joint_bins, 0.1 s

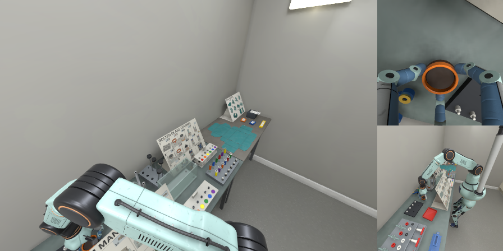R joints -30 57 78 -4 40 -53, 506 298 30, 0 -1 -100, 7 100 -1, 54, tips 0 -36 146, 31 19 146, -28 16 146. Torso joints 309. Base. Camera 30 143 804, 57 -63 -53, -74 -67 0

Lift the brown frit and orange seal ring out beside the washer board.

128 129 128 128 126 122 70 128 128 128 128 128 128 128 128 128 128 128 128 128
